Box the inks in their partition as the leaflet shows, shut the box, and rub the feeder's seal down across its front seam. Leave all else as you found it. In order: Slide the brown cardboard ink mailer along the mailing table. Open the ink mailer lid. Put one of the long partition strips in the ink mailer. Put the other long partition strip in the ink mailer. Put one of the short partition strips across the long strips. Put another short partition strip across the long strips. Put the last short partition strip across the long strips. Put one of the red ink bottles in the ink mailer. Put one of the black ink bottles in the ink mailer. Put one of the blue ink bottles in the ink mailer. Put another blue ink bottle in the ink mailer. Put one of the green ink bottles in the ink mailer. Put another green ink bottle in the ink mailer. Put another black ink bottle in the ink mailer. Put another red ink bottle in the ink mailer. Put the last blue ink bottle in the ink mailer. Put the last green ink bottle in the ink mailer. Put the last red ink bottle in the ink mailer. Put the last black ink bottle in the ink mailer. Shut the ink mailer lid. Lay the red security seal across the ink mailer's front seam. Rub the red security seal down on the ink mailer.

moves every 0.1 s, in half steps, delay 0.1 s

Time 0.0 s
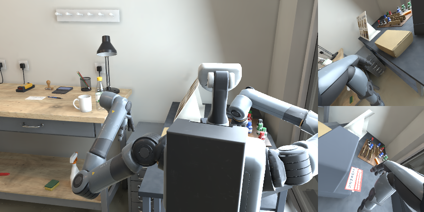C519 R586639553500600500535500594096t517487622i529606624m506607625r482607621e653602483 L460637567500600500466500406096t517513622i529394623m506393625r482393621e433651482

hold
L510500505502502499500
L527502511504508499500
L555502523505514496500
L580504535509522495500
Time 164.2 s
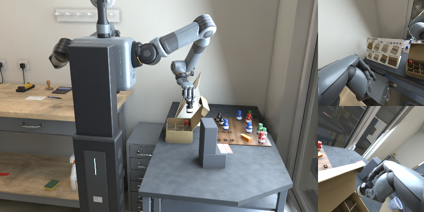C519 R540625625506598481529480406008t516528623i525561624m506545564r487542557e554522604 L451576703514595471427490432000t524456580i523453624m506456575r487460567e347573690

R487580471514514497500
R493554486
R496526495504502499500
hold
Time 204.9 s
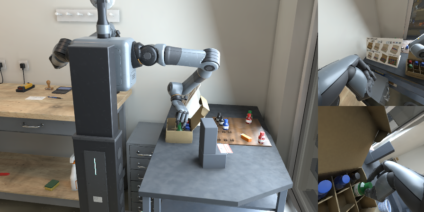C519 R528653621481594473547485413008t516528624i525561625m506545563r486543556e559559598 L451576703514595471427490432000t524456580i523453624m506456575r487460567e347573690

R499532503t502508498i499492497
R498516501t501503499i500497499
R498504501t500499500i500501500
R496498501t500499500i500501500
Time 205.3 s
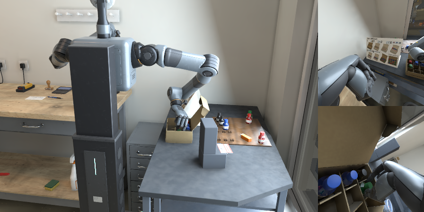C519 R528657621481595474547485413009t516527624i525561625m506545563r486543556e559563598 L451576702514595471427490432000t524456580i523453624m506456575r487460567e347573690

R496494501t500498500i500502500
R498480501t500498500i500502500
R501460504501500502500t500498500i500502500
R515434514505502509500t500494500i501508500m500499504r500499503
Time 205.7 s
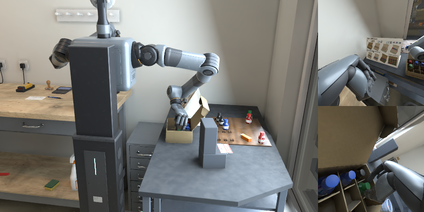C519 R528651622480595475547487413013t516524624i525564625m506545563r486543556e559559598 L451576703514595471427490432000t524456580i523453624m506456575r487460567e347573690

R528412524509502518500t501495500i501508500m500498507r500499505
R538398535512502528500m500499509r500499505
R543392544516502533500t500499500r500499506e456310526
R550390552518504534500m500501504r500499505e435326521
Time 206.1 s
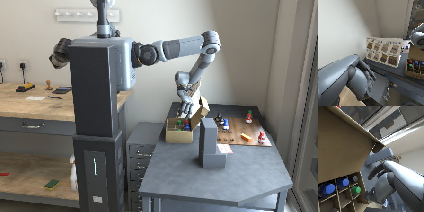C519 R535632629464592483547502412021t517520624i526572625m506543572r487541562e555525601 L451576702514595471427490432000t524456580i523453624m506456575r487460567e347573690

R558388556520506533500m500501503r500499504e431370503
R570398560522506526500
R582412564523506517500
R595452564521506499500
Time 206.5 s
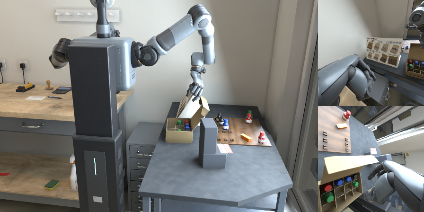C519 R548609643447585499541524412021t517520624i526572625m506544575r487540566e544506600 L451576703514595471427490432000t524456580i523453624m506456575r487460567e347573690

R604494567517508477500
R603532568513508464500
R595558570509508461500
R582568571507508466500
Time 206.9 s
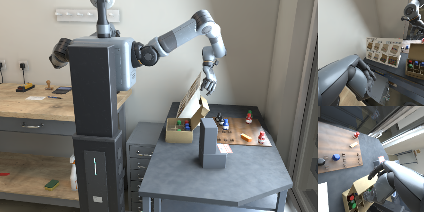C519 R570613658466593510542525413021t516520624i526572625m506544575r487540566e553519602 L451576703514595471427490432000t524456580i523453624m506456575r487460567e347573690

R573572568504506471500e553662511
R568576571502504476500e531652540
R560584585499502479500
R556590591498502482500
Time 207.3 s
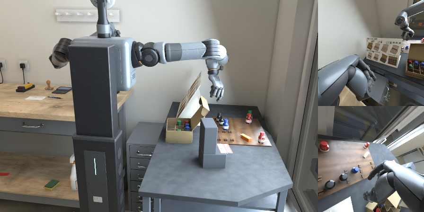C519 R586629673482597513543519412021t516520624i526572625m506544575r487540566e560552609 L452576702514595471427490432000t524456580i523453624m506456575r487460567e347573690

R551588590497500484500
R541578574497500486500
R525564546499500490500
R512544521499500492500
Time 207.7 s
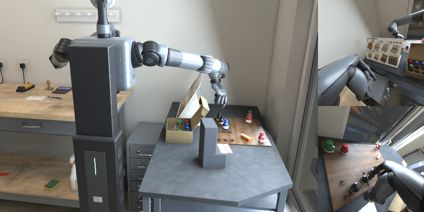C519 R596645689489599510544514411021t516520624i526572625m506544575r487540566e556567629 L451576703514595471427490432000t524456580i523453624m506456575r487460567e347573690

R503522508
hold
hold
hold
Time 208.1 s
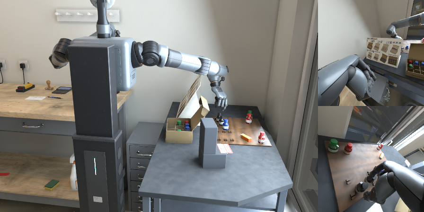C519 R596648690491599510544513411021t516520624i526572625m506544575r487540566e554569631 L451576702514595471427490432000t524456580i523453624m506456575r487460567e347573690

hold
hold
hold
R499516498
R499532498502500499500
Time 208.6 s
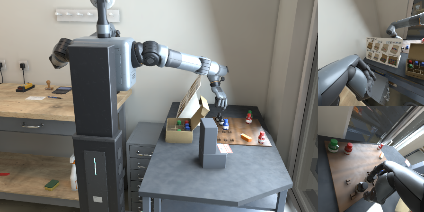C519 R596649690491599510544513411021t516520624i526572625m506544575r487540566e554570631 L451576702514595471427490432000t524456580i523453624m506456575r487460567e347573690

R499538498
R501534497t501504500i500497500
R500520500t500506500i499495500
Ri499495500
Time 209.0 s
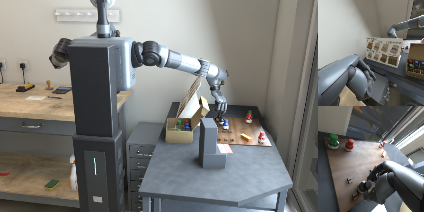C519 R596656689491599511544514411019t517522624i526570625m506544575r487540566e553573633 L451576703514595471427490432000t524456580i523453624m506456575r487460567e347573690

Rt500505500i500495500
Rt500504500i499494500
Rt500504500i499494500
Rt500505500i500496500
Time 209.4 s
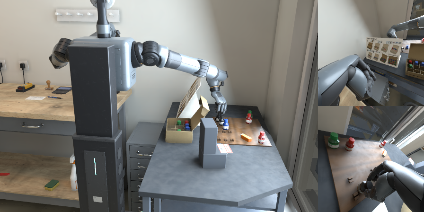C519 R596656690491599511544514411010t517528624i525564625m506544575r487540566e553573633 L451576703514595471427490432000t524456580i523453624m506456575r487460567e347573690

Rt501504499i500496499
Rt501508498i499493497m500500497r500500498
Rt501511497i499489496r500500497
R500496500t501510497m500500497
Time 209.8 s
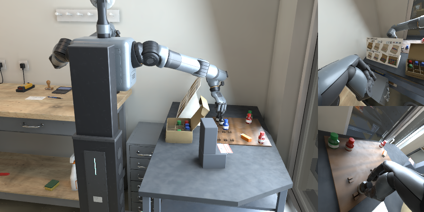C519 R596656690491599511544514411008t516529624i525563625m506544573r487540565e553573633 L451576703514595471427490432000t524456580i523453624m506456575r487460567e347573690

R499476498t502511497i499489497m500500497r500500497
R498450494m500500497r500500497
R495418479500502500500m500500497r500500497
R487390462501504502500
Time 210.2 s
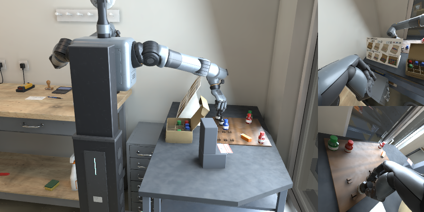C519 R596646688492599511544514411007t516530623i525563625m506544569r487540561e556567627 L451576703514595471427490432000t524456580i523453624m506456575r487460567e347573690

R483374453501504502500i499488496m500500497r500500497
R482370449
R481370447498504501500
R477372449m500500497r500501499
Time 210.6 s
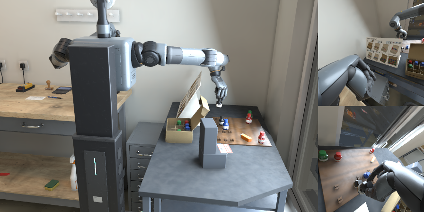C519 R592619677492599512541514410007t516530623i525562625m506544566r487540558e560549612 L451576702514595471427490432000t524456580i523453624m506456575r487460567e347573690

R470376445499504503500
R459382438499506503500
R440398432499508503500t503510498m500501499r500501499
R421420428499508503500
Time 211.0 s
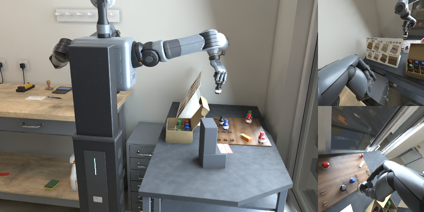C519 R583594664493599512538514408007t516530623i525562625m506544564r487541557e553520601 L452576703514595471427490432000t524456580i523453624m506456575r487460567e347573690

R403452424501510502500
R390484424501512502500e427422445
R387520432499512503500e464476445
R391552445499510503500e487498464
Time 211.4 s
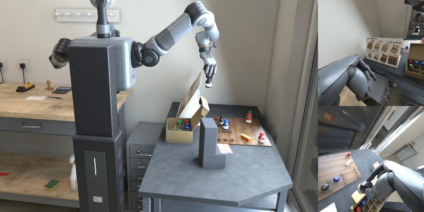C519 R564589650494599513532514406008t516530624i525562625m506545563r487542557e539502590 L451576703514595471427490432000t524456580i523453624m506456575r487460567e347573690

R402582463499508503500
R412602478499508503500
R419612493501506502500
R429616502501504502500
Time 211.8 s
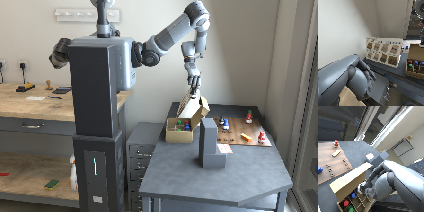C519 R543608643494599512526514404008t516530624i525562625m506545563r487542557e545508593 L451576702514595471427490432000t524456580i523453624m506456575r487460567e347573690

R436616504501504502500
R441610502500506500500
R458586502500504500500
R477560502
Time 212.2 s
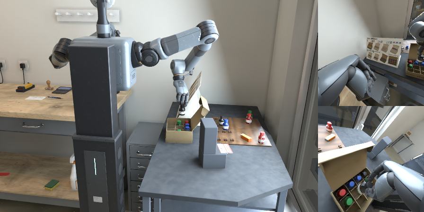C519 R529634644494599512522514403008t516530624i525562625m506545563r487542557e558533602 L452576703514595471427490432000t524456580i523453624m506456575r487460567e347573690

R489530500
hold
hold
hold
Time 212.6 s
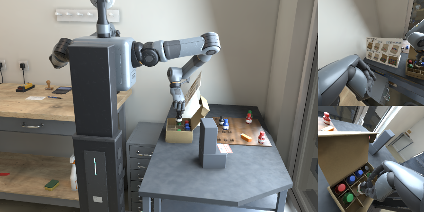C519 R528638644494599513522514404008t516530624i525562625m506545563r487542557e559537603 L451576703514595471427490432000t524456580i523453624m506456575r487460567e347573690

R500500500
hold
hold
hold
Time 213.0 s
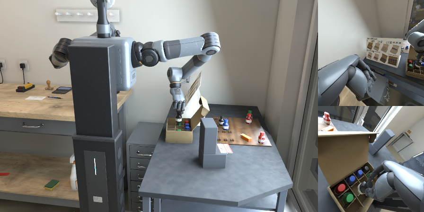C519 R528638644494599513522514404008t516530624i525562625m506545563r487542557e559537603 L451576703514595471427490432000t524456580i523453624m506456575r487460567e347573690

R504516499497500499500
R508536497494500496500
R506546498
R503550501
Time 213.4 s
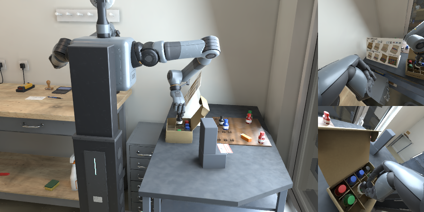C519 R529644643496599510523511403008t516530624i525562625m506545563r487542557e560544605 L451576703514595471427490432000t524456580i523453624m506456575r487460567e347573690

R500552500t504511497r500501500
R497550499
R497542499
R498532501t502508498i499491497
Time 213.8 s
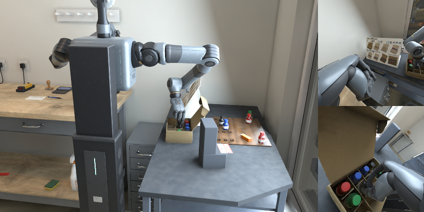C519 R529655643496599510523511403008t517530624i525562625m506545563r486543557e560554606 L451576703514595471427490432000t524456580i523453624m506456575r487460567e347573690

R499516503t500503499i500497499
Rt499500500i500501500
R497500503t500499500
R497496503t500498500i500502500
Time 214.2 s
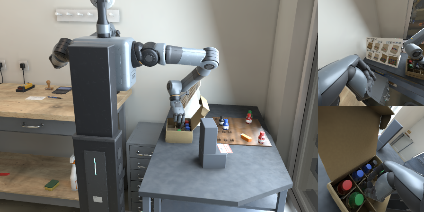C519 R529657644496599510523511403010t517528624i525564625m506545563r486543557e560556607 L451576702514595471427490432000t524456580i523453624m506456575r487460567e347573690

R499482503t500498500i500502500
R503460501t500498500i500502500
R515432499501492497500t500493500i501507500m500499504r500499503
R530408496504484492500t500494500m500500506r500498506
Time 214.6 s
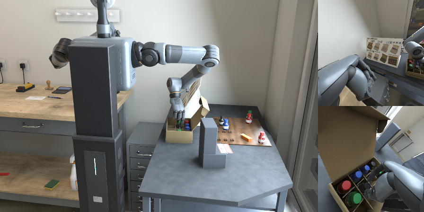C519 R531646644497599511527511404017t517523624i526569625m506544565r487542558e560548605 L451576703514595471427490432000t524456580i523453624m506456575r487460567e347573690

R543390495506476487500m500500506r500498507
R552380496506472487500m500500506r500499505
R559378500506468487500m500499505r500500504
R565382504502464487500m500499504
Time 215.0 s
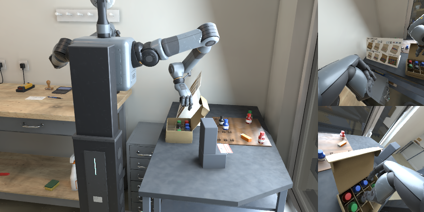C519 R543620644504599516548512413021t517521624i526572625m506544573r487541565e552518599 L451576703514595471427490432000t524456580i523453624m506456575r487460567e347573690

R576394517493458487500r500500502
R590410534483452489500
R605442556469444492500m500500501
R613474572458440496500
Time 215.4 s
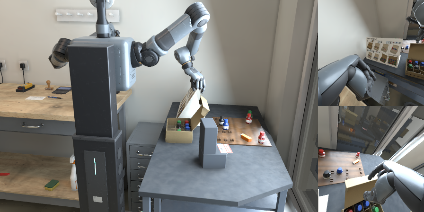C519 R563604652507600501578496437021t517520624i526572625m506544575r487541567e544506595 L451576702514595471427490432000t524456580i523453624m506456575r487460567e347573690

R615506580454444497500
R615526578458448496500
R611544567469456496500
R611552556480464497500
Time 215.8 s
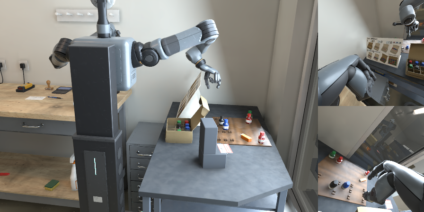C519 R587609667511597477594482472021t517520624i526572625m506544575r487541567e557529603 L452576703514595471427490432000t524456580i523453624m506456575r487460567e347573690

R612560547492470496500
R612568541503476497500
R613576532513482500500
R613580526517486500500
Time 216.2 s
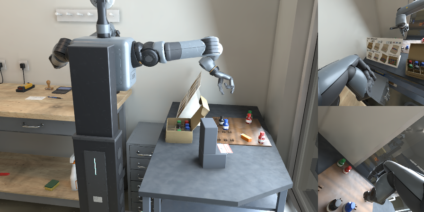C519 R609621675515597480597482486021t517520624i526572625m506544575r487541567e560545607 L451576703514595471427490432000t524456580i523453624m506456575r487460567e347573690

R612582522522488501500
R612580522523488500500
R607578521523490500500
R596574519520490502500
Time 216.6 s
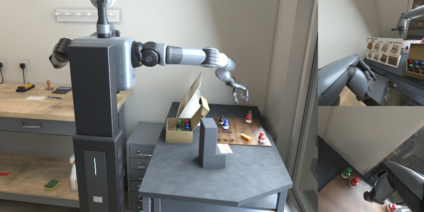C519 R633637680514599495599486491021t517520624i526572625m506544575r487541567e560559613 L451576702514595471427490432000t524456580i523453624m506456575r487460567e347573690

R566564513515494499500
R536552506510496499500
R512532504
hold
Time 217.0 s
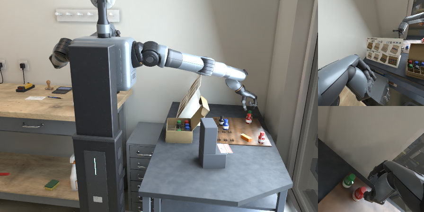C519 R643647682513599502599487494021t517520624i526572625m506544575r487541567e557569621 L451576703514595471427490432000t524456580i523453624m506456575r487460567e347573690

R497502499
R499502498
hold
hold
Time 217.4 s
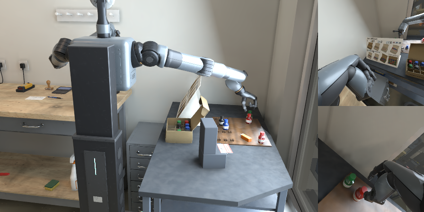C519 R643648682514599503599487494021t517520624i526572625m506544575r487541567e557569621 L451576703514595471427490432000t524456580i523453624m506456575r487460567e347573690

hold
hold
R496516499
R495534498
R495540498
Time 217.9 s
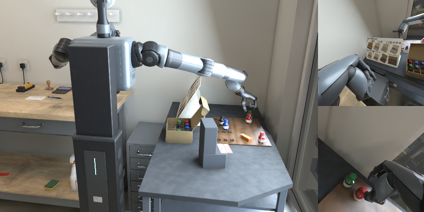C519 R643650682514599503599487494021t517520624i526572625m506544575r487541567e556571622 L451576702514595471427490432000t524456580i523453624m506456575r487460567e347573690

R497534499t500503500i499496500
R500520500t500505500i499494500
Rt500505500i499493500
Rt500505500i499493500
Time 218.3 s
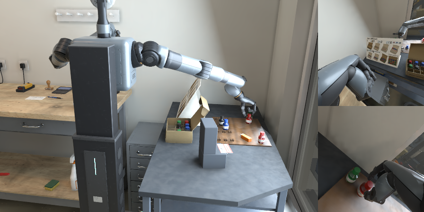C519 R642656682513599503599487494014t517525624i525567625m506544575r487541567e555573624 L451576703514595471427490432000t524456580i523453624m506456575r487460567e347573690

Rt500504500i499493500
Rt500504500i499493499
Rt500499500i500497499
Rt501504499i500494498m500500499r500500499
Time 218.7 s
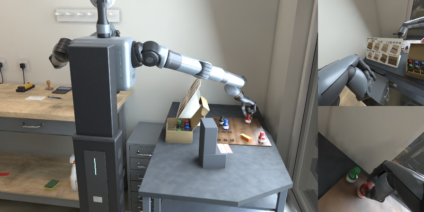C519 R642656682514599503599487494009t516527624i525561626m506544575r487541567e555573624 L451576703514595471427490432000t524456580i523453624m506456575r487460567e347573690

Rt501509498i499491497m500500497r500500497
Rt501512497i499490497
R500496500m500500497r500500497
R500480500t502511497i499489496m500500497r500500497
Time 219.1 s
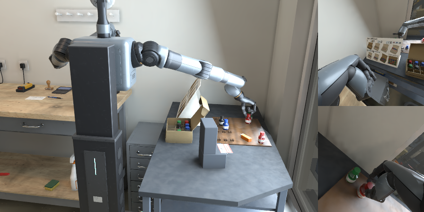C519 R642656682514599503599487494007t516528623i525560625m506544572r487541564e555573624 L451576703514595471427490432000t524456580i523453624m506456575r487460567e347573690

R495458498499502498500m500500497r500500497
R473440489499506498500m500500497r500500497
R443432478502512499500
R419422469502516499500t503511498m500500497r500501497
